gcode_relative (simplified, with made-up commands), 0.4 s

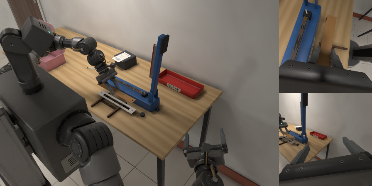R 399 -451 1030, 84 54 -7, 53 -78 32, 110. L 484 145 875, 3 -57 -82, -100 -4 -1, 35. Base. Camera -124 -682 1683, 53 56 -64, 68 -73 -6

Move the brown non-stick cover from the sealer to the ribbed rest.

T2 G91 G1 X-65.2 Y-0.6 Z-44.1 A0.0 B0.0 C0.0 S22.5
